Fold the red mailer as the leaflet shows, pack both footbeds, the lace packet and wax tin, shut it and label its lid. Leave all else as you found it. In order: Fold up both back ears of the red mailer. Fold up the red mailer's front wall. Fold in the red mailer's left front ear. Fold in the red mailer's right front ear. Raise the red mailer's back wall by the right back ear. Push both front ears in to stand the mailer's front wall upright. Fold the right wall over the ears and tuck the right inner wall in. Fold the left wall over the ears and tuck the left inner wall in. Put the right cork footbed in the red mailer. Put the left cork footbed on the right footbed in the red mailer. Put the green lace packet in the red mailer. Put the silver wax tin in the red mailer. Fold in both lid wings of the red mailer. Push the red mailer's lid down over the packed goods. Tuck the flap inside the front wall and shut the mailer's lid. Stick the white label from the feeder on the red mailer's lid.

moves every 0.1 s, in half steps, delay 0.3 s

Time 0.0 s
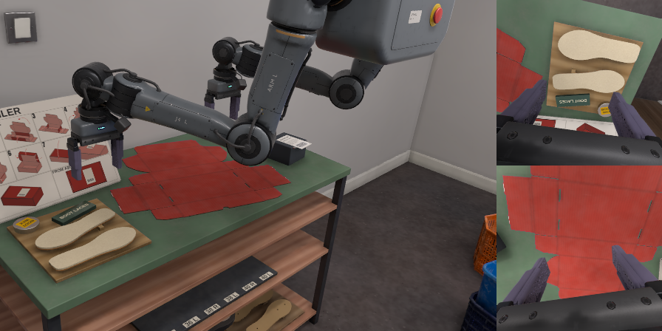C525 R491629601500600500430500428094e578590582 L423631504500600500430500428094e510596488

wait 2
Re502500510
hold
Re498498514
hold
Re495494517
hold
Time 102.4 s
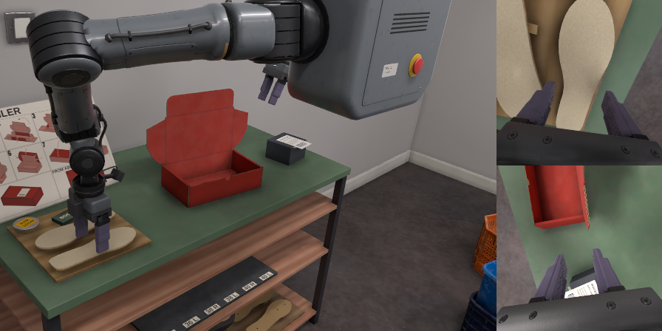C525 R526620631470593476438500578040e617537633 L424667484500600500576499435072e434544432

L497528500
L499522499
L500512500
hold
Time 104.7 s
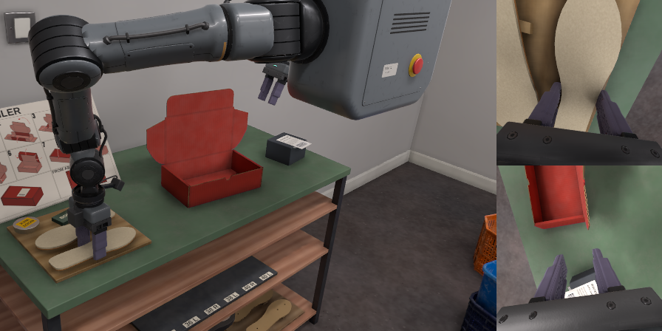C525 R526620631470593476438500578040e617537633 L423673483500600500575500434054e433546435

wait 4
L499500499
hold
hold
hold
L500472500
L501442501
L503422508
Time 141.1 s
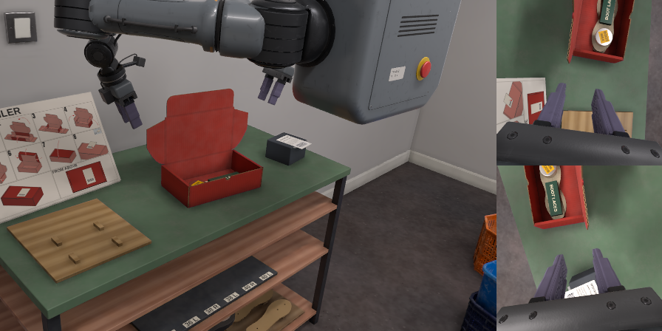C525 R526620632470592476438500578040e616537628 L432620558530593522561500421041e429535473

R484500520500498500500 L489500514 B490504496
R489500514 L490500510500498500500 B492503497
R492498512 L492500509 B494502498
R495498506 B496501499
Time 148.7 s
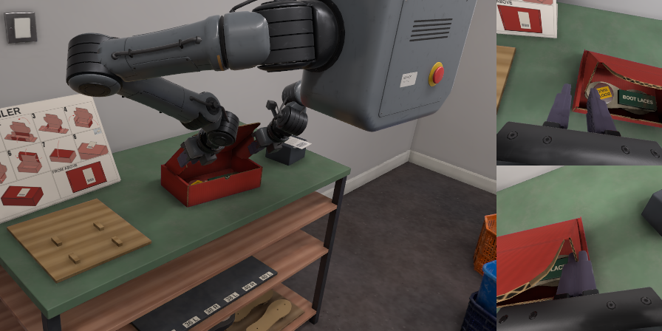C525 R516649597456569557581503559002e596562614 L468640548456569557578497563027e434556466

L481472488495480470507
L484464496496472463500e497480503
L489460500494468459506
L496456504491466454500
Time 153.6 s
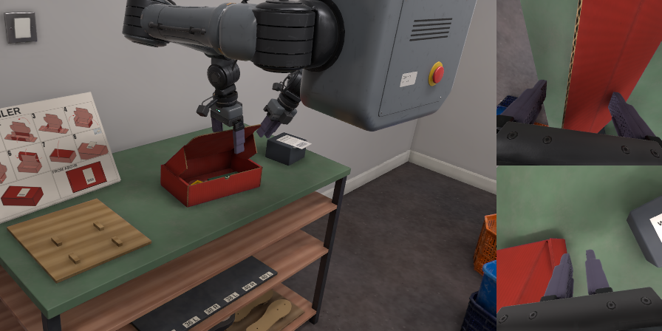C525 R525646625456589512575529559022e617542619 L498637574513599511440500580094e451543508

R416534488474490495500 L516536477499498499500
R413536471479492494497 L516540477
R413534458484492494500 L512540481500500500500
R413534452487494496497 L511542483501500501500
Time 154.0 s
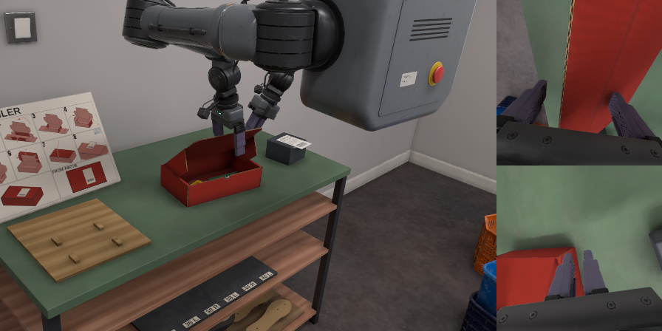C525 R512651632459590486572541555016e599547618 L499639572513599511440499580094e451545508

R417532445491496498500 L508544486504500504500
R424530438497498500497 L507544487506500505500e503520497
R427528432500500500500 L504544490506500505500e503518497
R429528432501502499497 L504544493509500505500e504524496
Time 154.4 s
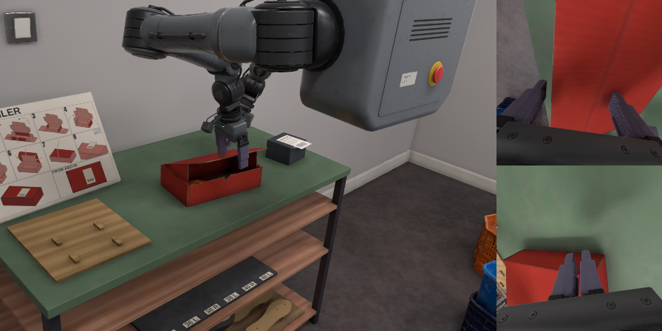C525 R492659624464588470570547554010e573556608 L502647569513598512440498580094e452550507

R452520442 L503530494507500504500
R489510459 L501512496
R508504483
R506500497
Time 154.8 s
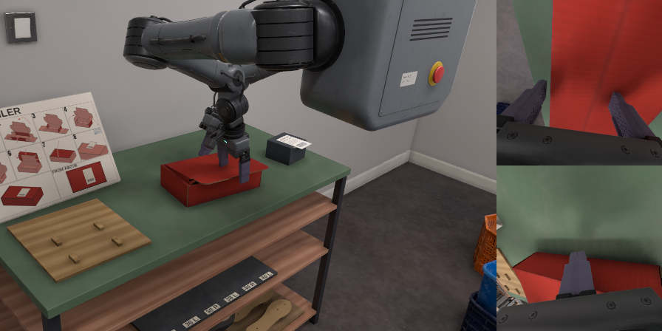C525 R475665609465588468570547553000e556564594 L503657567508598518440491580094e452555506

hold
hold
R499500499 L493500505500500500500
L483498506
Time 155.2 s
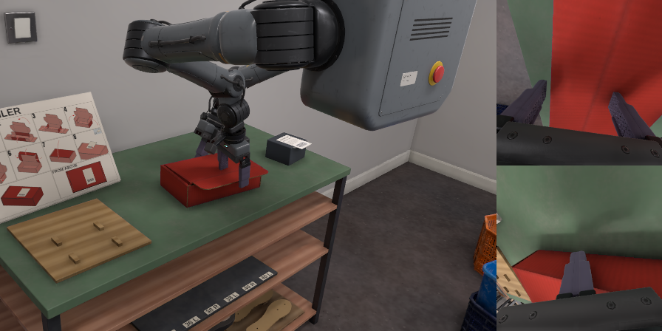C525 R474667603465588469571547553000e557564595 L503658566507598519440489579094e452556506

L476498508501500501500
R499500499 L478498507
L480502506504500504500
L482506508509498508500
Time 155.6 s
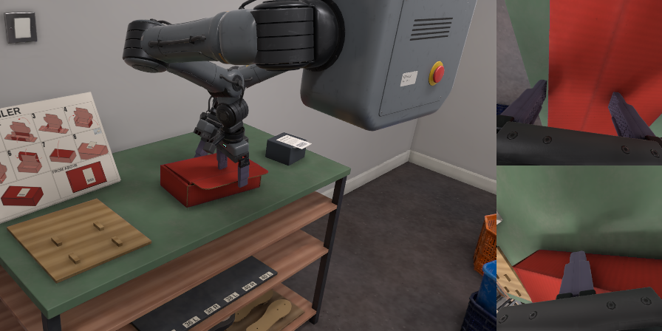C525 R474667603465588469571547553000e557564594 L502658567508598519440489579094e452555505

L486510509518498513500
L489514509526498519500
L489512509529498522500
L489506509531498523500e503510497
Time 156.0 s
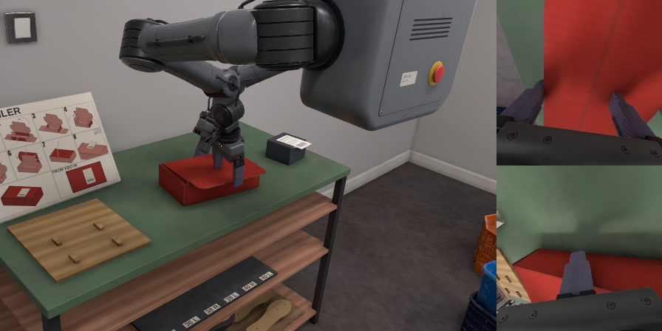C525 R473666604464588470571547553000e557564594 L499658567506597522441486579094e451555504

L488496513532498524500
L486486515531498523500
L481474521520496516500
L473464529
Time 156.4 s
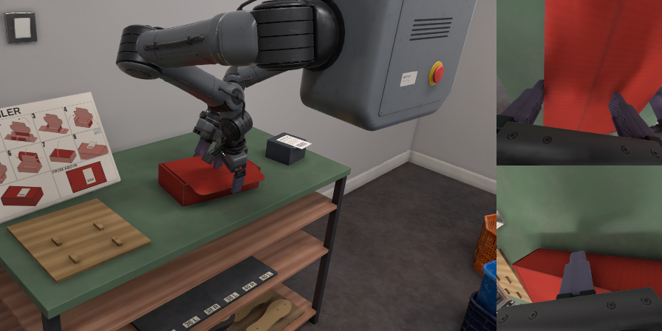C525 R473666604464588470571547553000e557564594 L499661568492591540445463575094e450558502

L465460544
L457462553507496507491e498474509
R509508473494496497500 L450470563513494509500e500476511
L460482553515496511485
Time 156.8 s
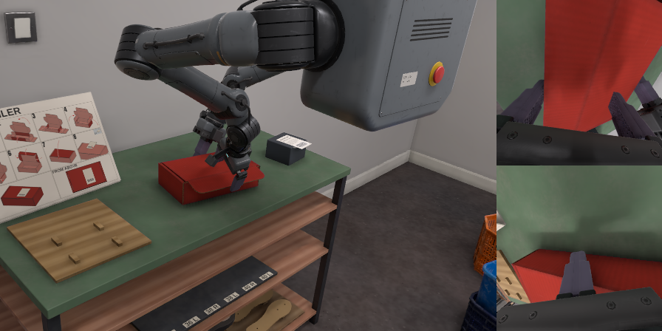C525 R473666605463588471571547553000e557564595 L498657568485585550449450570094e449558501

L468490544513498509500
L473496535509498508500
L482498522
L495496506501500501500
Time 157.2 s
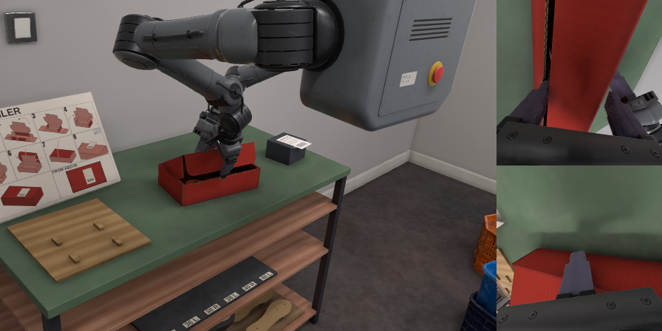C525 R473666604464588470570547553000e557564595 L490651579481582554450444566080e449553502

L513488480496500496500
L531478455491500492497e493490490
L543468445490500490500e494484495
L546458447490498493496
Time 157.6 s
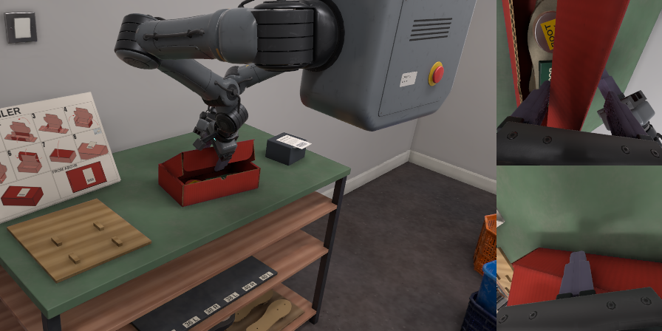C525 R473666603464588469570547553000e557564595 L487650583479580557452441565079e449553503

L545452454493498496500
L541450464
L525466479
hold
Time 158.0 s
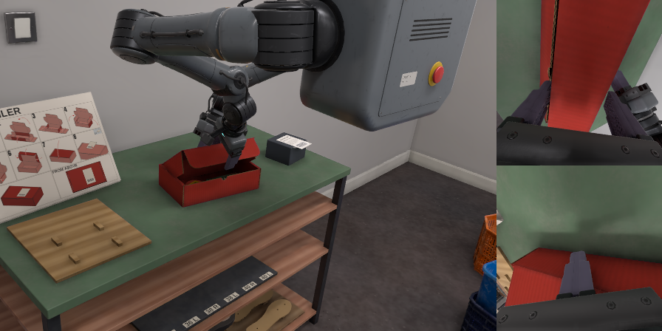C525 R473667603464588469570547553000e557564595 L495644572483585551448449569077e447550501

L503498500
hold
hold
hold
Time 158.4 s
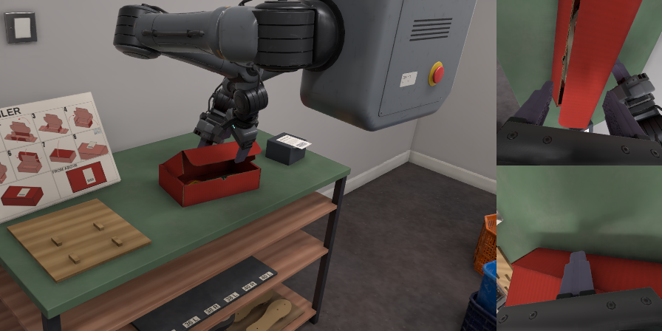C525 R473667603465588469570547553000e557564595 L501637567484585550448450569075e448548503

R499500499500504500500 L483490506491506495496
R497500497500508500500 L468482517485510489500
R496498499500508500500 L463492528491506492500e482478481
L470512535
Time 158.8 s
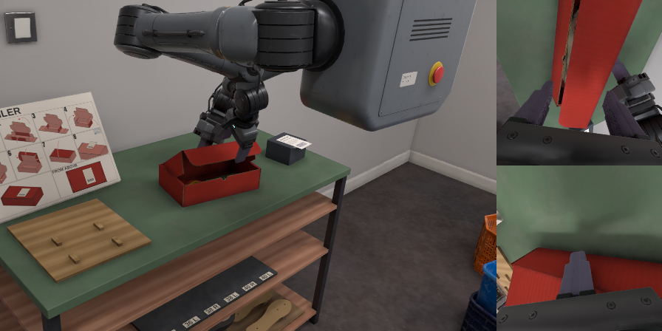C525 R473667603464588469571547553000e557564595 L501637567485586549448451570075e448548503

R503500500 L480530531503500503497
L485540522507500504493
L485540519510500507500
L485538519510500507500
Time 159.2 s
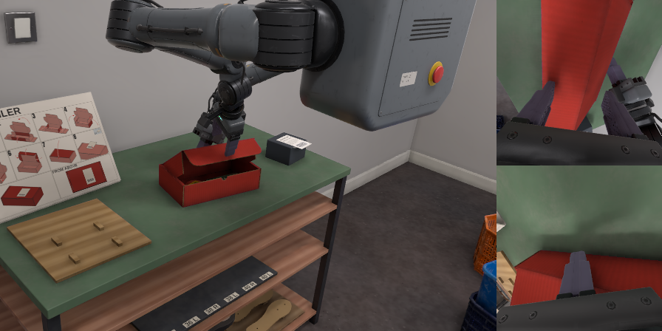C525 R473666603463588471573547550000e558564596 L493637574490589544449457574068e445545500

L493538510
L500538500503500503496
L503534494e507516504
L504532493
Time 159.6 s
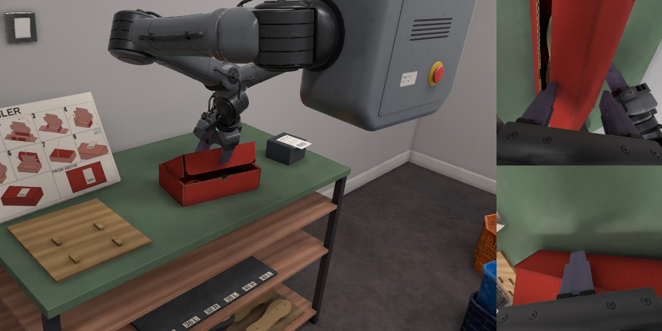C525 R473666603463588471573547550000e558564596 L491645577487586550450451572065e446551500

L503518497
L500506500
hold
hold
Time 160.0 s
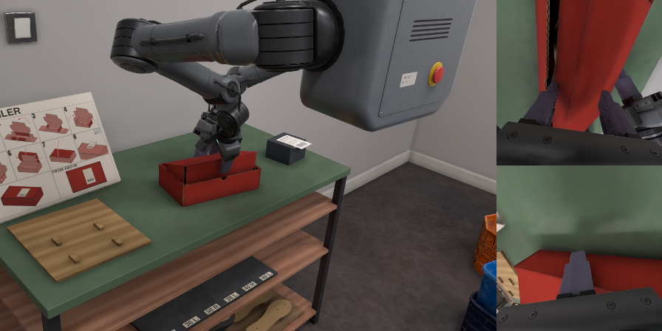C525 R473666603463588471573547550000e558564596 L492653576487586550451451572061e447555500

L509494487
L519492471
L521502468
L519516474
L511532488e506514503
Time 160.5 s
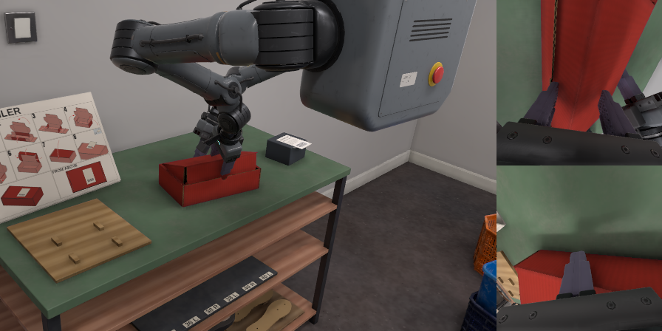C525 R473666603463588471573547550000e558564596 L493652574486586550451450572061e447555500

L504544496e510516507
L500542500
L499534501
L497526503
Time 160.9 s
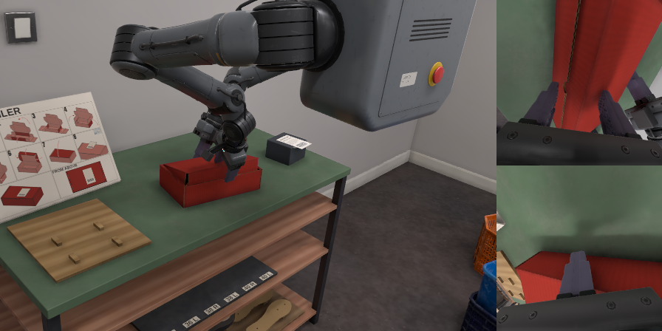C525 R473666602463588471573547550000e558564596 L496657570486585550451450571061e447558499

L497520503
L499512501
hold
hold
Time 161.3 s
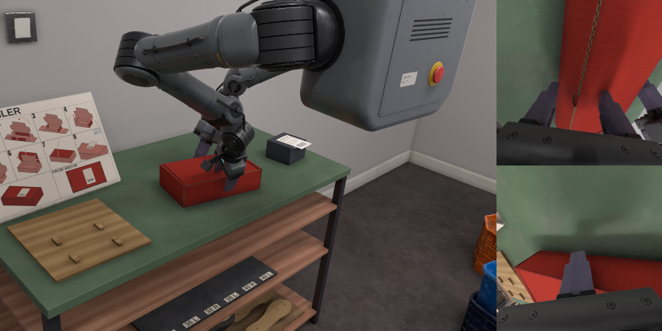C525 R473666602463588471573547550000e558564596 L496663570486585551451450571061e449561499

R504488522499500504500 L501480499
R512472543499502507507 L501454496497500497493
R539464549499506513500 L493442505494500495500e486462498
R567462543496506519500 L482446511488500492479
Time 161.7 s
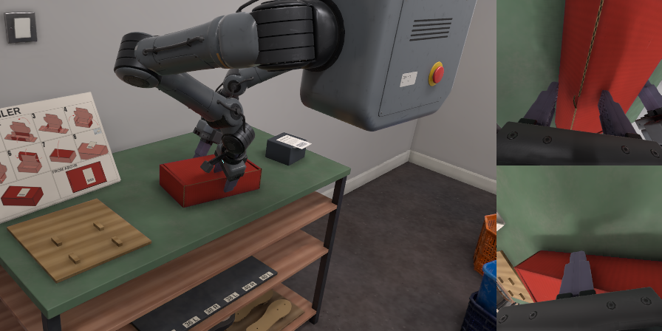C525 R473666603463588470573547550000e558564596 L496663570486585551451449571061e449562499

R584460539495506523500e636476571 L471460520480500489500
R585460535495508523508 L460474523474500487482
R582460535497508521500 L451478526474500484500
R581460536497508521503 L450480525474500484486
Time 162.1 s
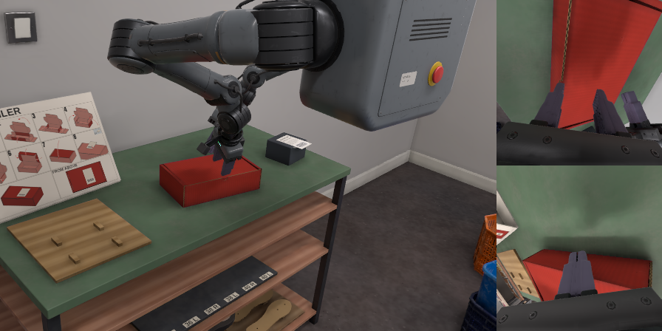C525 R484658613452583471569556546004e574560607 L493652571490589545449456574040e446555498

R585466535495506523500 L453480524473498486500
R588470532495508523500 L456480527474498487487
R589478531492512523500 L454478529475500485500
R586484528490516526505 L457480523475500485500
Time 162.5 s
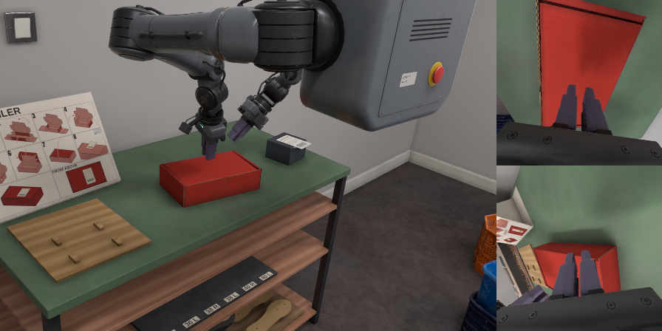C525 R502649621437573472561568541010e603556616 L482647576501597526445478581013e446549500

R589492525490520526500 L474488514486500492500
R593496523488522525500
R594500519487522526500
R594500519488522527505 L501500499500500500500
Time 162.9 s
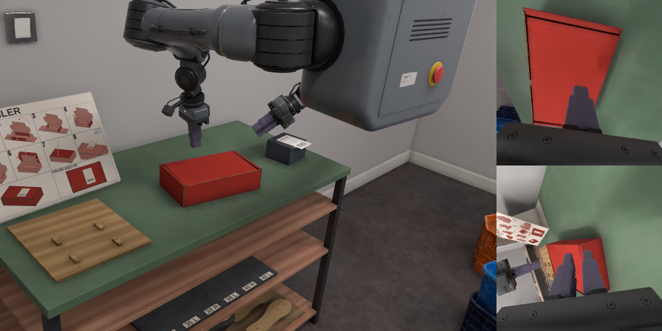C525 R522645628422558476551581530015e628557614 L473642582511599509443499582000e452545509

R594498522488522527500e557506468
R594498525487522526500
R594500525487522526500
R594502522490524526505
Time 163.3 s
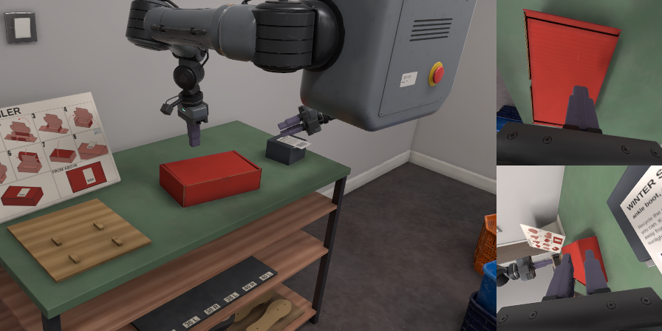C525 R543644632409540487538591515020e647559607 L473642582511599508444500583000e453545510

R591504522490524526500
R584510521487522526500
R564530516491516522500
R543552510495510514500
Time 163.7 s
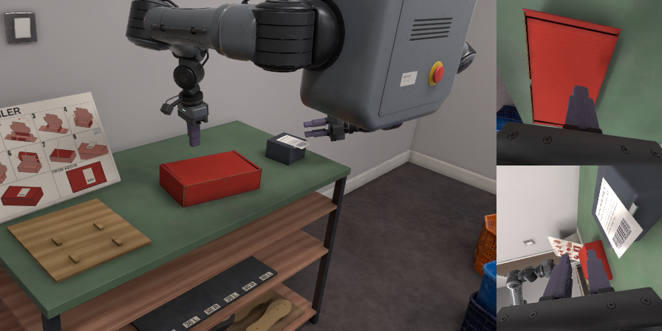C525 R565643638402521501521598502025e656562600 L473642582511599508444500583000e453545510

R519568504
R501572501
R494548500499502501500
hold
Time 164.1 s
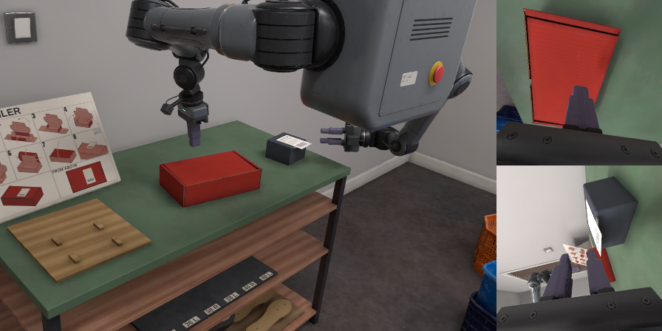C525 R578651641401508510508600495025e654577592 L473642582511599508444500583000e453545510

hold
hold
R482502502
R465504503
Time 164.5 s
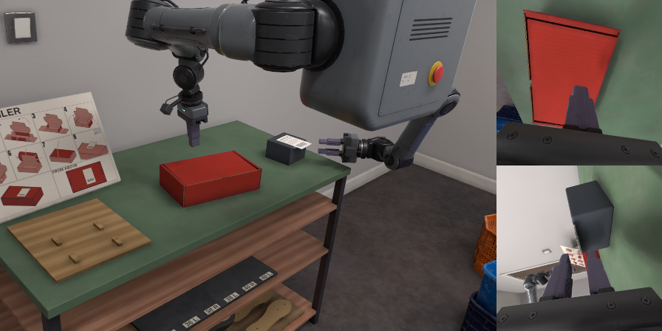C525 R577659641401507510507600495025e647590587 L473642582511599508444500583000e453545510

R459502506
R465502506499500499500
R472502504
R478504504
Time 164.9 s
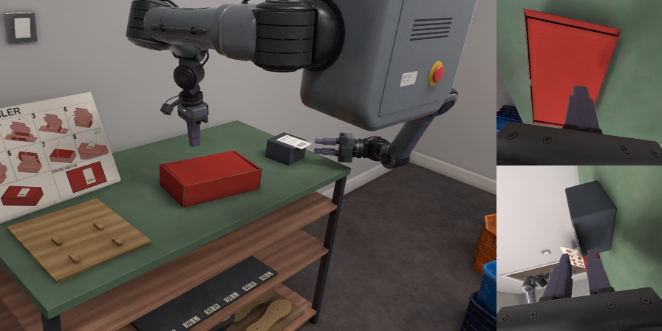C525 R573659642401507510507600495025e645590588 L473642582511599508444500583000e453545510

R486502501
hold
hold
R501500501500500500475
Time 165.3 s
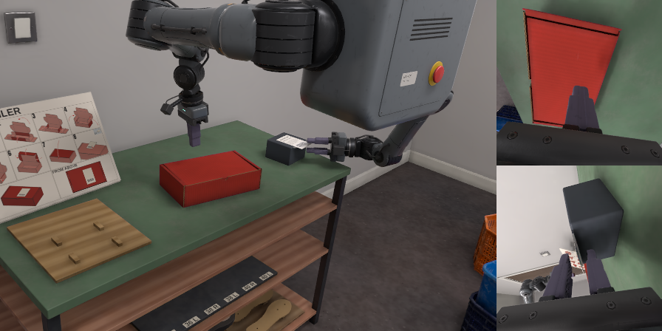C525 R567660643401508510507600494025e643590590 L473642582511599508444500583000e453545510

hold
R499500499
hold
hold
